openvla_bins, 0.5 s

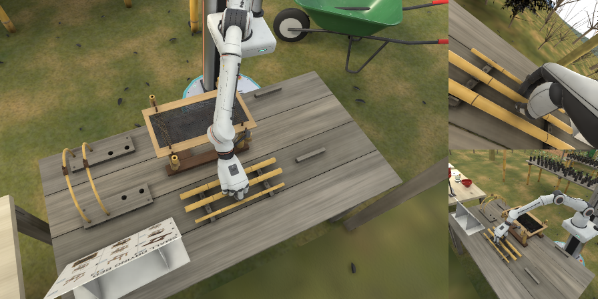R 49 165 1228, -5 50 87, 41 80 -43, 18, tips 21 48 176, 33 87 178, 9 87 178, -14 57 89, -30 56 80. Base. Camera 1189, 6 -49 -87

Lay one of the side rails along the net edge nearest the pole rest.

126 104 96 128 128 128 5 128 128 128 128 128 128 128 128 128 127 129 123 127 129 124 128 128 128
